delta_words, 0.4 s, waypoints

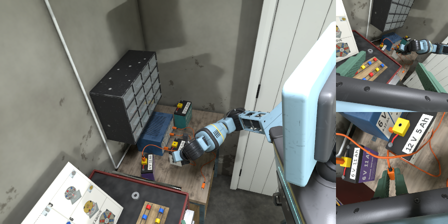R -40 948 711, -41 81 42, 89 25 38, 13. L -71 663 248, -18 28 94, 97 -12 22, 110. Base. Camera 1077, -6 66 75, 100 9 0

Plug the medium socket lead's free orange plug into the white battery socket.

R left 3 up 36 away 33 tipaway 21 ccw 13 tipleft 5 close 13 L right 0
